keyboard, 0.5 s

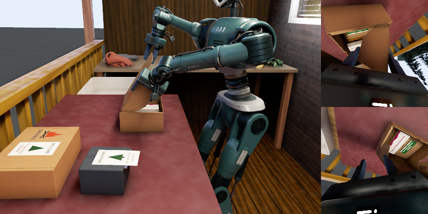R -56 219 1356, -33 94 -4, 59 17 -79, 50. L -69 307 1053, -44 64 63, -84 -54 -5, 77. Base. Camera 476, 0 33 94, 100 -1 0

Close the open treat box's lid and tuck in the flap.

R> a25 r30 s11 i5 q19 l7 z20 L> x4
